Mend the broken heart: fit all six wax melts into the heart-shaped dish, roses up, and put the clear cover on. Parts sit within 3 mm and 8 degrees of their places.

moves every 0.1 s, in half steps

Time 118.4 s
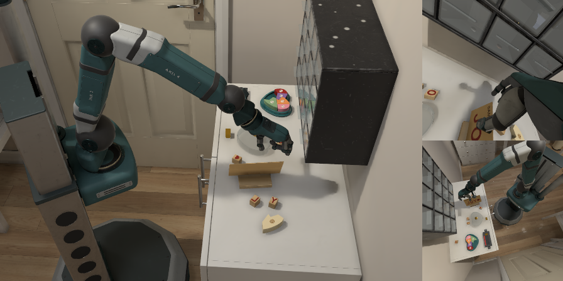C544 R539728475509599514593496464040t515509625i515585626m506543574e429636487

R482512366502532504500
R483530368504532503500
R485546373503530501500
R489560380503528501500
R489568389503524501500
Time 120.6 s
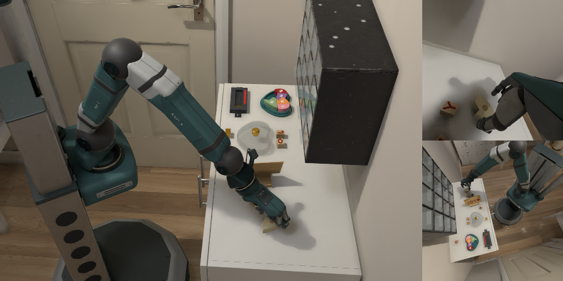C544 R535750433513598514575500434040t515509625i515585626m506543574e443643473

R502506504t500504500i500496500
R504514504500498500500
R504522503t500504500i500496500
R501522502t500503500i500495500
R499520503t500503500i500495500
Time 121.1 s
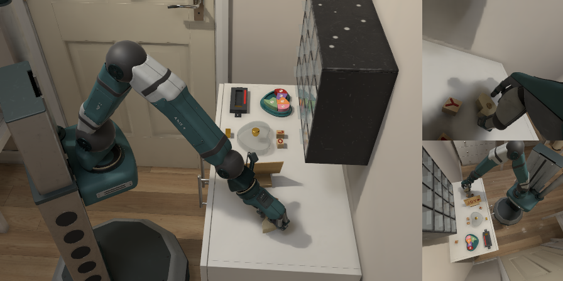C544 R535754434512598514576500435033t515513625i515579626m506543574e445645472

R500512500t500503500i500495500
R500506500t500504500i500495500
Rt500504500i500494500
Rt500504500i500494500
Rt500505500i500494500
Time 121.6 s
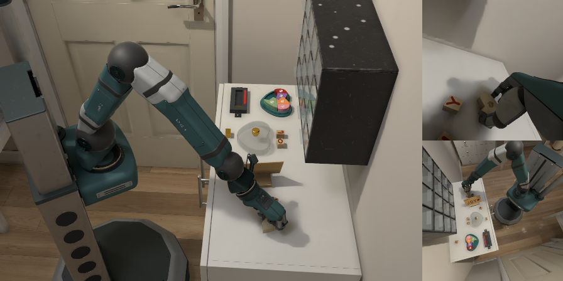C544 R535755434513598514576500435024t515518625i515571626m506543574e446645471

Rt500501500i500499500
Rt500502499i500497499m500500499
hold
R503500501495492503500t500504499i500496499m500500498
R503500501488480508500
R502500504480468514500
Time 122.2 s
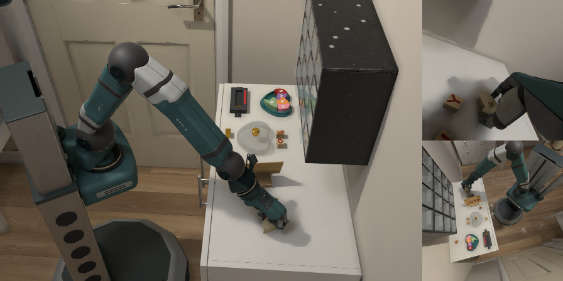C544 R535755434509599511580499440024t515518624i515570625m506544572e446645471

R503500505474458515500m500500499
R503500505471454514500
R503500505471454513500
R501500506471456510500
R499500507472460507500
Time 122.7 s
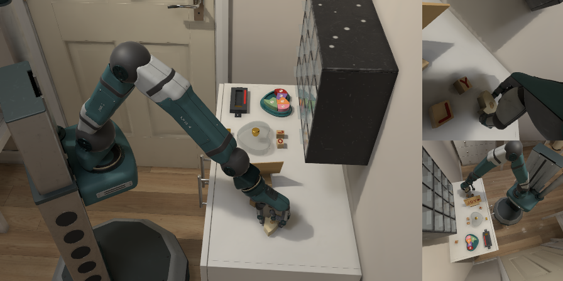C544 R535755434497599486597499477023t515518624i515570625m507544571e447645472

R498500505478470505500
R499500503486482503500
R501502502494492501500
hold
R500500500
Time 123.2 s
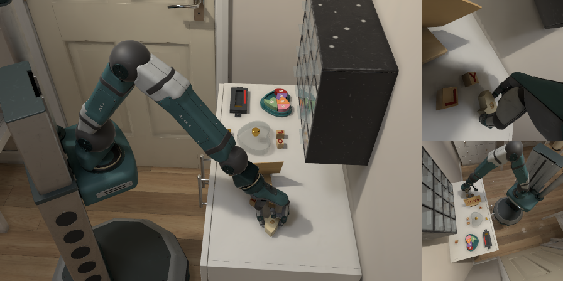C544 R535755434498596474600500492023t515518624i515570625m507544571e447645473

R500500500500500500500
Rt500502500
R500498500t500501500i500499500
R500496500t500499500i500501500
R500486500t500497500i500504500
R498474501503502501500t500495500i500505500
R494458501515516508500t500484500i500518500m500500501
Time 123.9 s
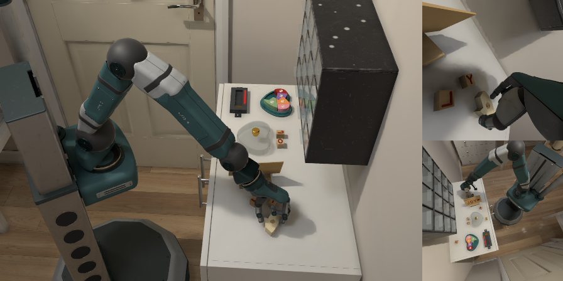C544 R535752434497597476600501490030t514514624i515575625m507544571e445644474

R489448501530530514500t501476500i500528500m500500502
R488462499537542520500i501523500
R487486500538546521500t501488499i501514498m500500502
R488502499528536520500t500496499
R493502499517524512500
